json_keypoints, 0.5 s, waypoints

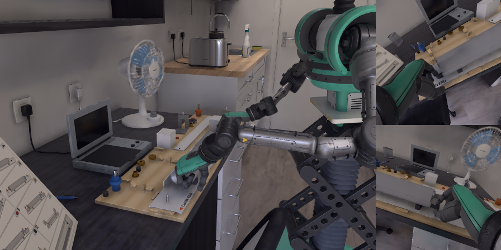R 409 -66 49, 44 34 -83, 89 -27 37, 2, tips 13 35 124, 16 60 125, 7 45 63, -11 43 56, -22 42 51. L 489 334 52, -5 -18 -98, -97 24 1, 13, tips 15 -27 125, 15 -67 126, 6 -44 74, -10 -41 66, -22 -39 60. Base. Camera 423 1130 511, 10 -94 -33, -99 -10 0
{"right": {"points": [355.4, -106.8, 149.0, 398.8, -63.5, 45.2, 418.6, -69.5, 53.4], "thumb": [13.2, 35.5, 123.7], "index": [15.5, 60.3, 125.1], "middle": [6.9, 45.1, 63.1], "ring": [-10.6, 43.0, 56.3], "little": [-22.2, 42.1, 51.2]}, "left": {"points": [495.6, 356.3, 169.7, 473.1, 338.0, 52.1, 505.2, 330.2, 51.8], "thumb": [15.0, -27.3, 124.5], "index": [14.6, -66.9, 125.7], "middle": [6.5, -43.7, 74.4], "ring": [-9.8, -40.5, 65.8], "little": [-21.5, -38.9, 59.7]}, "base": [0.0, 0.0, 0.000]}

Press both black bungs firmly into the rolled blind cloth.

{"right": {"points": [355.9, -100.9, 148.6, 400.3, -56.1, 46.1, 418.3, -61.6, 53.4], "thumb": [20.2, 53.4, 117.7], "index": [19.4, 42.2, 118.3], "middle": [6.8, 45.1, 63.0], "ring": [-10.8, 43.3, 56.1], "little": [-21.8, 42.1, 51.3]}, "left": {"points": [495.0, 353.1, 169.6, 472.8, 334.2, 52.1, 503.8, 326.3, 51.9], "thumb": [15.0, -26.9, 124.5], "index": [15.6, -65.1, 125.5], "middle": [6.4, -43.7, 74.5], "ring": [-9.9, -40.4, 64.9], "little": [-21.3, -38.9, 59.9]}, "base": [-0.1, 0.0, 0.000]}
